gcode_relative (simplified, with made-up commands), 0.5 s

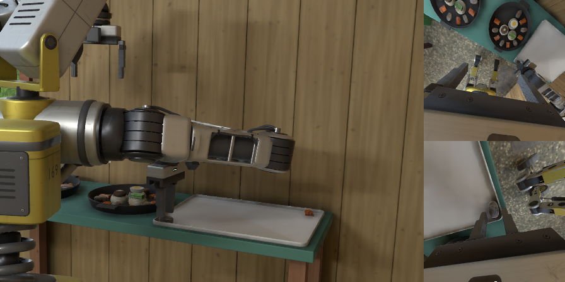R 339 -222 39, 0 1 -100, -93 37 0, 32. L 402 -31 372, 0 0 -100, 0 -100 0, 110. Base. Camera -944 -415 422, 99 6 -16, 7 -100 3

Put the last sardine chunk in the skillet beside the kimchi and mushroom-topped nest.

T1 G91 G1 X0.2 Y0.2 Z-12.1 A-0.3 B0.1 C0.7 S25.0
